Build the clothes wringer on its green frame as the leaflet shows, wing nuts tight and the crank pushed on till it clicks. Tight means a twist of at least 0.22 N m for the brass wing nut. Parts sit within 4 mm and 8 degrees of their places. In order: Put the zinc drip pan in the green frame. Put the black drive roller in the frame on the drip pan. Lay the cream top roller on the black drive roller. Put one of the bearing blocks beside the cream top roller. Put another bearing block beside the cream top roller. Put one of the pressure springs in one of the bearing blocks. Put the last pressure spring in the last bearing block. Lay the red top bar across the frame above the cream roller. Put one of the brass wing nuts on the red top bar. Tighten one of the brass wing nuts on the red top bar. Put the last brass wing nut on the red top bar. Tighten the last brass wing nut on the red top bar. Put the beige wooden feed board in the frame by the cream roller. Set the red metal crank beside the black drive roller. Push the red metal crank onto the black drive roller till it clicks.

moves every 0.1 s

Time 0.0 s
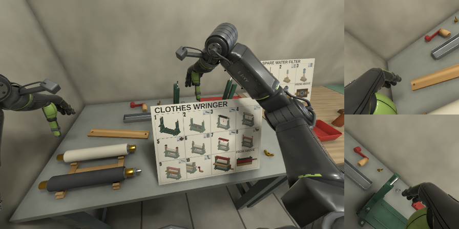C540 R520561366500600500472500596096t515488623i521606624m504606625r487607622l472604602e585557321 L404573327500600500528500404096t515512623i521394624m504394625r487393622l472396602e389583261 E486540

R500498499 L500498499
R500497499 L500497499
R500492499e500495500 L500492499e500495499
R501486499e501488500 L501486499e500488499
R501479499e501482500 L501479499e500482499
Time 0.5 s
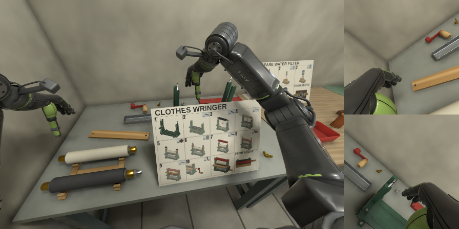C540 R520560366500600500472500596096t515488623i521606624m504606625r487607622l472604602e585558321 L404573327500600500528500404096t515512623i521394624m504394625r487393622l472396602e389584261 E486540

R500476499e500479500 L500475499e500479500
R500471499e498476501 L500471499e501475502
R500472499e499476501 L500473499e501477502
R500476499e500479500 L500477499e500480500
R500479499e500482500 L500479499e500481499
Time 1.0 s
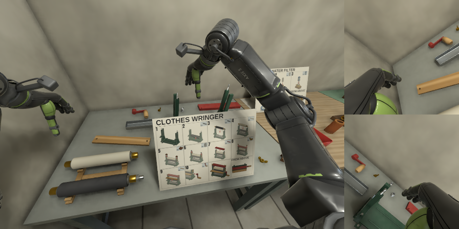C540 R520559366500600500472500596096t515488623i521606624m504606625r487607622l472604602e585557321 L404572327500600500528500404096t515512623i521394624m504394625r487393622l472396602e389583262 E486540

R501479498e500481500 L501478499e500480499
R501478498e501480500 L501477499e500480499
R501478499e500480500 L501478498e500481499
R500478499e500480500 L500478498e500481499
R500477499e499480500 L500477499e500480500
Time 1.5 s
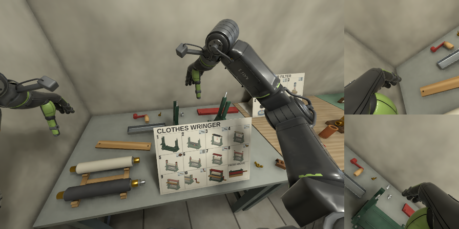C540 R520559366500600500472500596096t515488623i521606624m504606625r487607622l472604602e585557321 L404572327500600500528500404096t515512623i521394624m504394625r487393622l472396602e389583262 E486540

R500478499e500481500 L500478499e500481500
R500480499e500483500 L500481499e500483499
R500481498e500483500 L500481499e500483499
R500480498e500483500 L501480499e500482499
R501482499e501483500 L501481499e501483498
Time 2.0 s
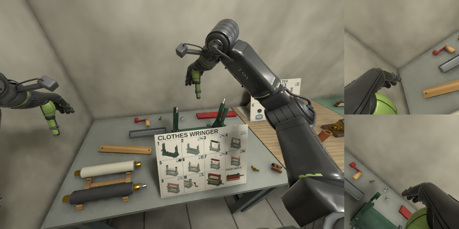C540 R520559366500600500472500596096t515488623i521606624m504606625r487607622l472604602e585557321 L404572327500600500528500404096t515512623i521394624m504394625r487393622l472396602e389583262 E486540

R501486499e502486499 L500486499e501487497
L500493499e500494497
R500497499
L501498498
hold
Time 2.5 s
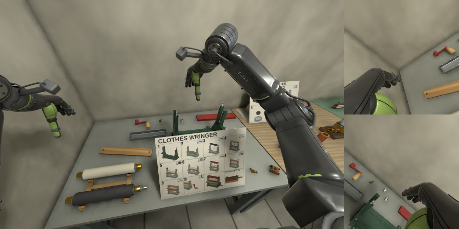C540 R520561366500600500472500596096t515488623i521606624m504606625r487607622l472604602e585557320 L404574327500600500528500404096t515512623i521394624m504394625r487393622l472396602e389583261 E486540

hold
hold
B503498495
B509495483
B517490468
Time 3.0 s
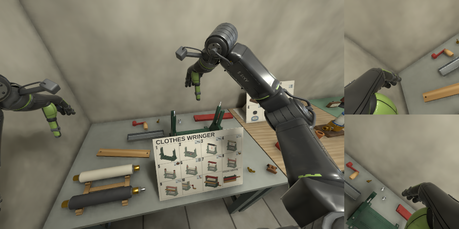C540 R520560366500600501472499596096t515488623i521606624m504606625r487607622l472604602e584557322 L404573327501600500528500404096t515512623i521394624m504394625r487393622l472396602e389583260 E486540

B525485455
B531480444
B536477435
B538476429
B539475427
